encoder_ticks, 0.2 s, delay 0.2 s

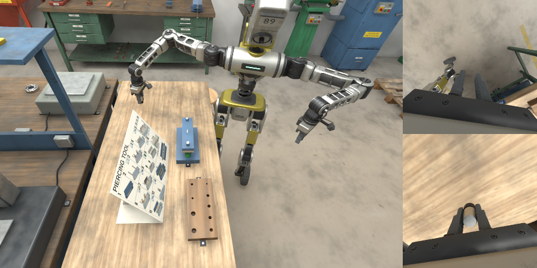R joints 85 119 -107 93 91 -69 -115, 155 -631 69, 0 -1 -100, 100 -2 0, 26. L joints 95 70 -94 123 92 -90 108, 361 279 175, 1 0 -100, 82 -57 0, 23. Torso joints 482. Base. Camera 1142 -89 921, -68 -10 -73, -20 98 5
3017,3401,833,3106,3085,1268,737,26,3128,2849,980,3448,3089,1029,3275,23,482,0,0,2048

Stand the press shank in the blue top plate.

2981,3364,907,3294,3039,1226,775,16,3127,2850,980,3448,3089,1030,3274,23,482,0,0,2048
